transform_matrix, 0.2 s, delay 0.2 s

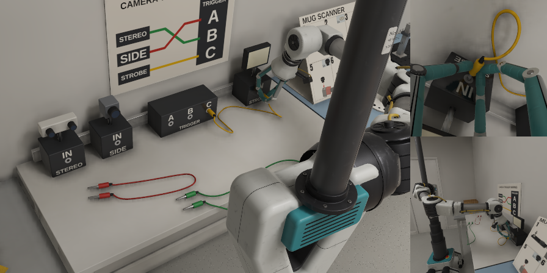R 709 -467 49, 39 4 -92, -10 100 0, 7, tips 0 -15 199, 5 6 197, -3 5 198. Camera -354 414 995, 65 -41 -64, -48 -88 7
matrix: -0.915 -0.097 0.391 0.709 -0.088 0.995 0.041 -0.467 -0.393 0.003 -0.919 0.049; gripper: 0.007; thumb: 0.000 -0.015 0.199; index: 0.005 0.006 0.197; middle: -0.003 0.005 0.198

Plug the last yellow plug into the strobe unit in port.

matrix: -0.912 -0.099 0.397 0.715 -0.090 0.995 0.043 -0.466 -0.399 0.003 -0.917 0.048; gripper: 0.003; thumb: 0.000 0.000 0.193; index: -0.009 -0.005 0.191; middle: 0.011 -0.007 0.190
